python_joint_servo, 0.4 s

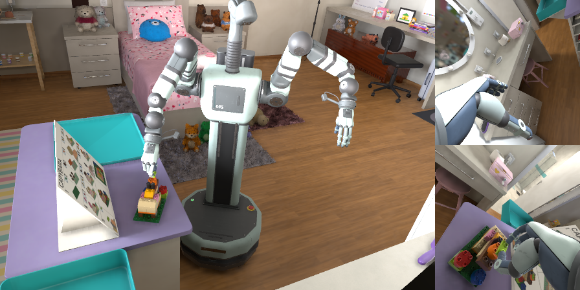R joints 142 -11 -19 113 -22 8 1, 546 -226 913, 3 0 -100, 100 4 3, 12, tips 14 22 91, 14 55 92, 6 37 53, -9 36 47. L joints 154 3 -86 121 -71 -20 -37, 324 459 1040, 0 0 -100, -100 0 0, 81, tips 13 10 103, 18 -89 104, 3 -90 105, -11 -90 102. Torso joints 662. Base. Camera 1516 100 1688, -84 -8 -53, -14 99 6
right.servo_j([2.486, -0.188, -0.325, 1.966, -0.392, 0.141, 0.017])
right.gripper.move(0.012)
right.move_thumb(0.014, 0.022, 0.091)
right.move_index(0.014, 0.055, 0.092)
right.move_middle(0.006, 0.037, 0.053)
right.move_ring(-0.009, 0.036, 0.047)
left.servo_j([2.690, 0.055, -1.505, 2.118, -1.237, -0.353, -0.645])
left.gripper.move(0.081)
left.move_thumb(0.013, 0.010, 0.103)
left.move_index(0.018, -0.089, 0.104)
left.move_middle(0.003, -0.090, 0.105)
left.move_ring(-0.011, -0.090, 0.102)
torso.move(0.662)
base.move(0.000, 0.000, 0.000)

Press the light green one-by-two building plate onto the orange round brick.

right.servo_j([2.470, -0.194, -0.323, 1.956, -0.391, 0.150, 0.026])
right.gripper.move(0.000)
right.move_thumb(0.014, 0.026, 0.089)
right.move_index(0.015, 0.050, 0.089)
